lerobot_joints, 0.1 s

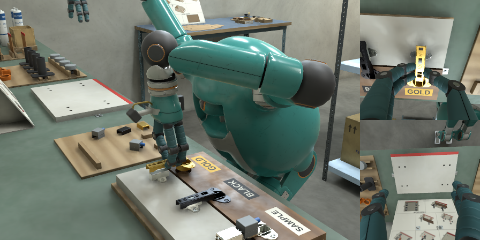R joints 28 147 13 60 -41 115 89, 422 -439 291, 0 0 -100, 0 100 0, 126, tips 0 -75 146, 12 74 147, -12 74 147. L joints 130 92 -76 101 -71 104 -51, 489 339 65, -5 2 -100, -2 -100 -2, 13, tips 0 15 144, 12 -15 146, -12 -15 146. Torso joints 300. Base. Camera 867 1034 447, -47 -81 -35, -86 51 -2
{"right_j1.pos": 28.0, "right_j2.pos": 146.9, "right_j3.pos": 12.8, "right_j4.pos": 59.9, "right_j5.pos": -40.8, "right_j6.pos": 115.4, "right_j7.pos": 89.3, "right_grip.pos": 100, "right_thumb_x.pos": 0.0, "right_thumb_y.pos": -74.9, "right_thumb_z.pos": 145.6, "right_index_x.pos": 11.5, "right_index_y.pos": 73.6, "right_index_z.pos": 146.7, "right_middle_x.pos": -11.5, "right_middle_y.pos": 73.6, "right_middle_z.pos": 146.7, "left_j1.pos": 129.9, "left_j2.pos": 91.9, "left_j3.pos": -76.4, "left_j4.pos": 101.1, "left_j5.pos": -70.7, "left_j6.pos": 104.4, "left_j7.pos": -50.5, "left_grip.pos": 10, "left_thumb_x.pos": 0.0, "left_thumb_y.pos": 14.7, "left_thumb_z.pos": 144.2, "left_index_x.pos": 11.5, "left_index_y.pos": -15.3, "left_index_z.pos": 145.6, "left_middle_x.pos": -11.5, "left_middle_y.pos": -15.3, "left_middle_z.pos": 145.9, "t1.pos": 300.5, "forward.pos": 0.0, "left.pos": 0.0, "turn_left.pos": 0.0}

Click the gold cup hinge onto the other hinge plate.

{"right_j1.pos": 28.0, "right_j2.pos": 146.9, "right_j3.pos": 12.8, "right_j4.pos": 59.9, "right_j5.pos": -40.8, "right_j6.pos": 115.4, "right_j7.pos": 89.3, "right_grip.pos": 100, "right_thumb_x.pos": 0.0, "right_thumb_y.pos": -74.9, "right_thumb_z.pos": 145.6, "right_index_x.pos": 11.5, "right_index_y.pos": 73.6, "right_index_z.pos": 146.8, "right_middle_x.pos": -11.5, "right_middle_y.pos": 73.6, "right_middle_z.pos": 146.8, "left_j1.pos": 129.3, "left_j2.pos": 91.7, "left_j3.pos": -76.6, "left_j4.pos": 101.0, "left_j5.pos": -70.8, "left_j6.pos": 104.0, "left_j7.pos": -50.6, "left_grip.pos": 0, "left_thumb_x.pos": 0.0, "left_thumb_y.pos": 2.5, "left_thumb_z.pos": 138.7, "left_index_x.pos": 11.5, "left_index_y.pos": -4.6, "left_index_z.pos": 141.7, "left_middle_x.pos": -11.5, "left_middle_y.pos": -4.5, "left_middle_z.pos": 141.9, "t1.pos": 300.5, "forward.pos": 0.0, "left.pos": 0.0, "turn_left.pos": 0.0}
